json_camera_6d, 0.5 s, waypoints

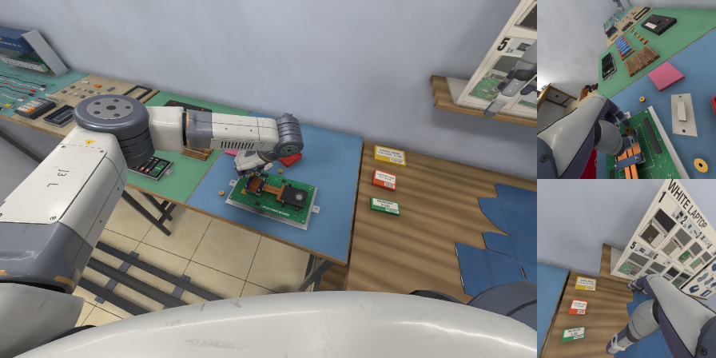R 416 -148 349, 0 59 81, 73 -55 40, 96, tips 15 -12 123, 21 106 124, 4 106 125, -13 107 122, -28 104 102. L -55 -18 635, -1 58 81, 97 21 -15, 7, tips 15 -32 124, 15 -64 125, 7 -43 74, -10 -40 66, -22 -39 60. Base. Head -5 54. Camera 561, 0 -59 -81
{"right": {"position": [0.416, -0.148, 0.349], "rotation": [-0.685, -0.589, 0.429, 0.729, -0.553, 0.404], "gripper": 0.096, "thumb": [0.015, -0.012, 0.123], "index": [0.021, 0.106, 0.124], "middle": [0.004, 0.106, 0.125], "ring": [-0.013, 0.107, 0.122], "little": [-0.028, 0.104, 0.102]}, "left": {"position": [-0.055, -0.018, 0.635], "rotation": [0.256, -0.785, 0.564, 0.967, 0.211, -0.145], "gripper": 0.007, "thumb": [0.015, -0.032, 0.124], "index": [0.015, -0.064, 0.125], "middle": [0.007, -0.043, 0.074], "ring": [-0.010, -0.040, 0.066], "little": [-0.022, -0.039, 0.060]}, "base": [0.000, 0.000, 0.000], "head": [-0.089, 0.941]}

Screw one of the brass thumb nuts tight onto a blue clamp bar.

{"right": {"position": [0.415, -0.148, 0.349], "rotation": [-0.693, -0.583, 0.423, 0.721, -0.561, 0.408], "gripper": 0.096, "thumb": [0.015, -0.012, 0.123], "index": [0.021, 0.106, 0.124], "middle": [0.004, 0.106, 0.125], "ring": [-0.013, 0.107, 0.122], "little": [-0.028, 0.104, 0.102]}, "left": {"position": [-0.056, -0.018, 0.634], "rotation": [0.244, -0.782, 0.573, 0.970, 0.199, -0.141], "gripper": 0.000, "thumb": [0.015, -0.037, 0.124], "index": [0.015, -0.058, 0.125], "middle": [0.006, -0.043, 0.074], "ring": [-0.010, -0.040, 0.065], "little": [-0.021, -0.039, 0.060]}, "base": [0.000, 0.000, 0.001], "head": [-0.085, 0.940]}
